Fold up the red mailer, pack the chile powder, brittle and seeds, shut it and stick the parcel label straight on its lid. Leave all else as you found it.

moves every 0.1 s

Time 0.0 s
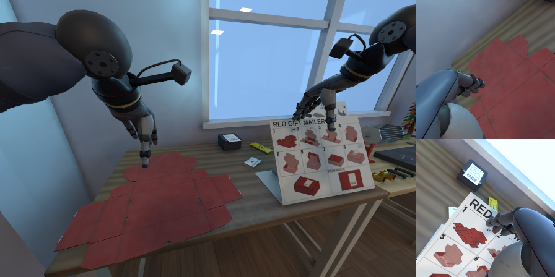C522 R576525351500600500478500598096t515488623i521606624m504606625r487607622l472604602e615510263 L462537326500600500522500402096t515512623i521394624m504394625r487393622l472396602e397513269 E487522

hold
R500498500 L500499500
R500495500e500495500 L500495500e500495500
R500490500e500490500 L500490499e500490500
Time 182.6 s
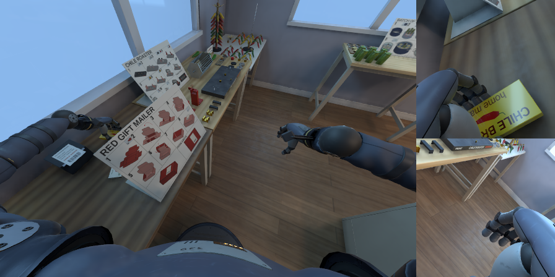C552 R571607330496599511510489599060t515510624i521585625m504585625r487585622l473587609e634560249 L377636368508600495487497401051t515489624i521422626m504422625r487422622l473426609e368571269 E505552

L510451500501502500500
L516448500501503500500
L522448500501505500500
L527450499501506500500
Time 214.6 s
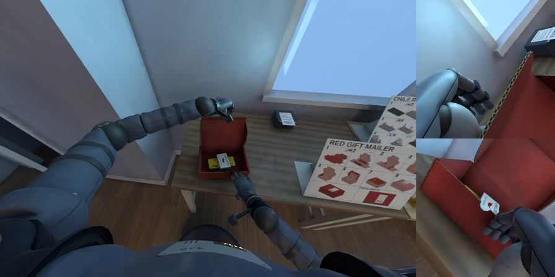C552 R530663307490594532475466591070t515505625i521589626m504590625r487590621l472592608e594618209 L523616379521594525438533429019t514470625i521436625m504436626r487435622l472433609e424579316 E505552

L502503469492509507500
L503503470492509508500t501502500
L504504470492508509500
L503505470491506509500t501503500
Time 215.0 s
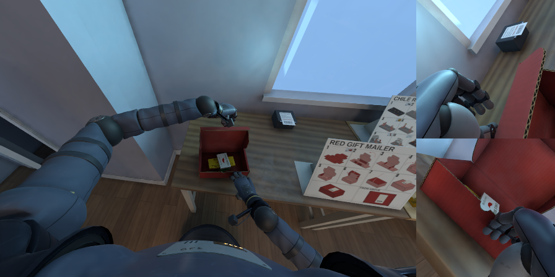C552 R530662307490594532475466591070t515505625i521589626m504590625r487590621l472592608e594618209 L523618366512599512427517434019t515470624i521436625m504436626r487435622l472433609e423574318 E505552

L503508471492503508500
L502511473493501507500
L502517476495500506500t501501500
L501523482497500504500e504507498
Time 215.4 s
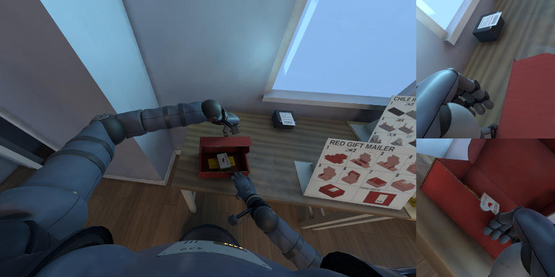C552 R530662307490594532475466591070t515505625i521589626m504590625r487590621l472592608e594618209 L524622355503600502424503435021t515472624i521436625m504436626r487435622l472433609e426574318 E505552

L501528490e502509497
L500530498
L499531503t501501500
L499530507
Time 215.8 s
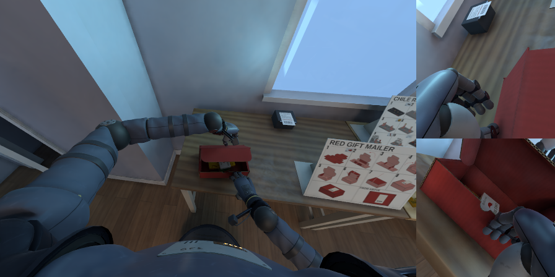C552 R530662307490594532475466591070t515505625i521589626m504590625r487590621l472592608e594618209 L524635352500600501424500435019t515470624i521436625m504436626r487435622l472433609e427579317 E505552

L500525508
L500519508t501502501
L500511504
hold
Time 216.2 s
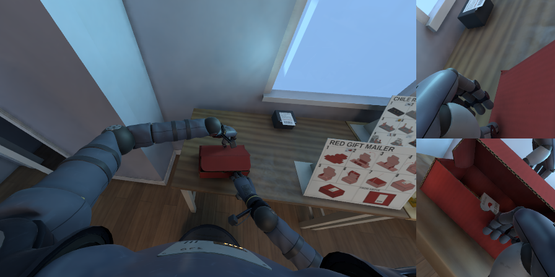C552 R530662307490594532475466591070t515505625i521589626m504590625r487590621l472592608e594618209 L524643355500600500424500435019t515470624i521436625m504436626r487435622l472433609e429583316 E505552

hold
Lt501503501
R500499499
R497496494
R493492488
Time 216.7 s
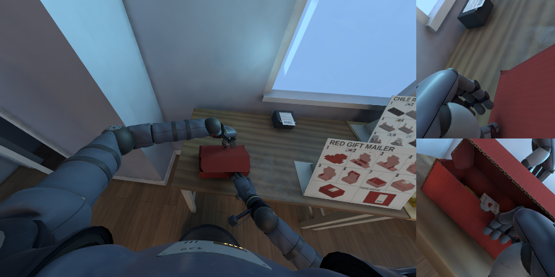C552 R529662306490594532475466591070t515505625i521589626m504590625r487590621l472592608e594617208 L524643355500600501424500435019t515470624i521436625m504436626r487435622l472433609e429583316 E505552

R488485482500502500500 L499501499500500500500t501503501
R484479479499504500500
R482476482498506499500
R482475487498507499500 Lt501504501
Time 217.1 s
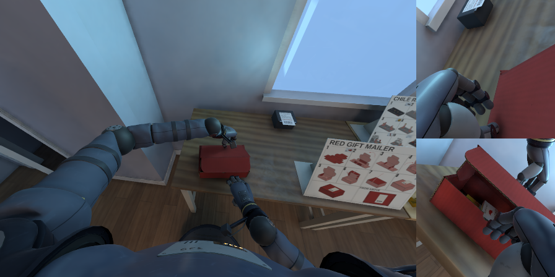C552 R523654298492595532480467592070t515505625i521589626m504590625r487590621l472592608e586618200 L524643355500600500424500435018t515470624i521436625m504436626r487435622l472433609e429583316 E505552

R485479492498506499500
R489484496499505500500
R494486506 Lt501505501
R498488515
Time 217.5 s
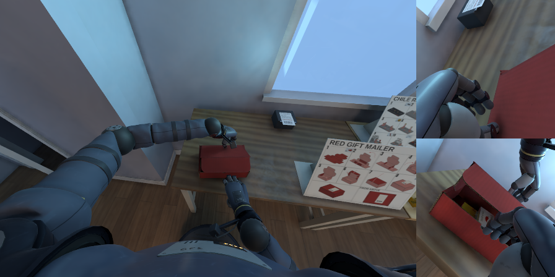C552 R518646297495595531486469594070t515505625i521589626m504590625r487590621l472592608e577621199 L524643355500600500424500435019t515470624i521436625m504436626r487435622l472433609e429583316 E505552

R500497517503500500500e501506516
R500506514506500501500e504501506 Lt501505501
R500512511509500501500e502498496
R500515511511500502500e497497491
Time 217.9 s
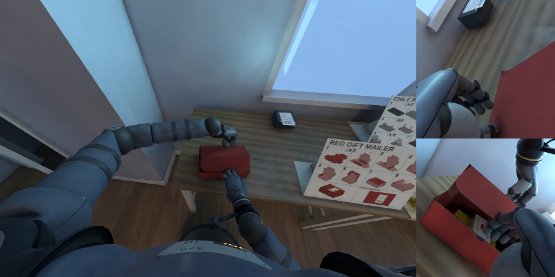C552 R518647303494592538487461591069t515505625i521589626m504587625r487590621l472592608e577622202 L524643355500600501424501435019t514470624i521436625m504436626r487435622l472433609e429583316 E505552

R500516512511500502500m500503500
R500514514510500502500m499504500
R500513515509500501500 Lt503506501
R500511515508500501500m499505500
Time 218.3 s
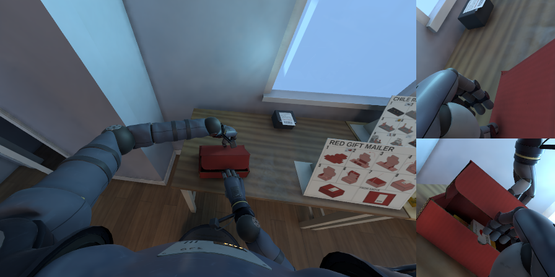C552 R518653309492585552487448584069t515505625i521589626m504587625r487590621l472592608e573622198 L524643355500600501424501435018t514470624i521436625m504436626r487435622l472433609e429583316 E505552

R500508516505500501500r500500501
R501505515m499506500 Lt503507501
R501500509494500499500 L500504499
R501497502486501498500 L500506497t504508501
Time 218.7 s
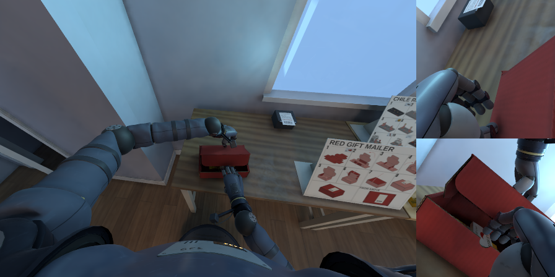C552 R518655314492584553487446583069t515505625i521589626m504588625r487590622l472592608e572624202 L524643355500600501424501435018t514469624i521436625m504436626r487435622l472433609e429583316 E505552

R501494498481500498500m500506500r500500499 L500507496
R501493497480500497500 L500508495
R500492498481499497500 L500509495t505508502
R499492498484499498500m499506499 L499510494
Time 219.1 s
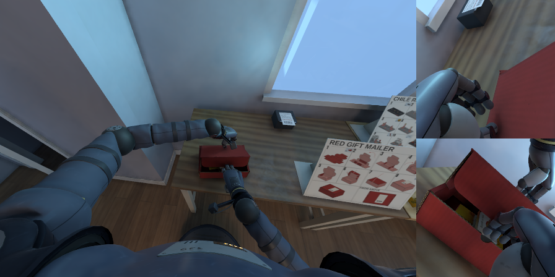C552 R519654312495596529487471595070t515505625i521589626m504589626r487590621l472592608e576626214 L524644354500600501424500436019t514470623i521436625m504436626r487435622l472433609e429584316 E505552

R499494496490499498500 L500509495t505509503
R501496493496498499500 L500509493
R510496487501493500500e527490495 L500509487t505508502
R520494482503488501500 L500509480
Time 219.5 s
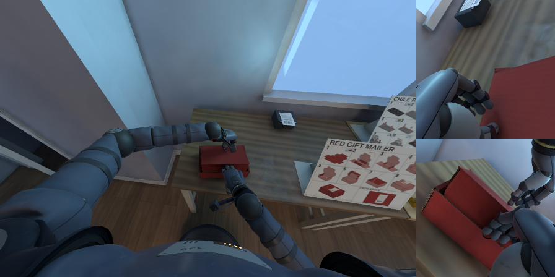C552 R520652308496597522482478596071t515505625i521589626m504591625r487590621l472592608e580625215 L524647351500600501424500436021t515472625i521436625m504436626r487435622l472433609e429585314 E505552

R527491477506491502500 L500508478t505507501
R527488476507496502500m501497501 L501507478
R516492484505499501500m501496501 L500508480t502502501
R505497494 L499508484t500500501
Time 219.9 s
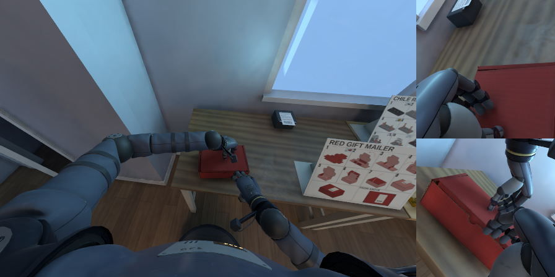C552 R529648300491595530474469592071t515504625i521589626m504592625r487590621l472592608e595615206 L524650342500600501424500435026t519477626i521436625m504436626r487435622l472433609e426589312 E505552

Rm500498500 L498508490t499498500
L499507494t498498499
Lt498498499e500500500
L500503498t499498499
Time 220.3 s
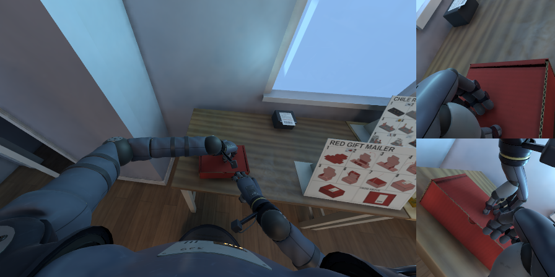C552 R530648300492595530475469592070t515504625i521589626m504590625r487590621l472592608e596615205 L524652339500600501424500435023t516474625i521436625m504436625r487435622l472433609e426591311 E505552

Lt499498499
Lt499497499
R500499503t500502500i500498500m500496500r500495500l500496501 L500501500t499498499i500499500m500499500l501499500
R503494513t500510500i500490500m500488500r500487500l500488501 L500495500i500498500
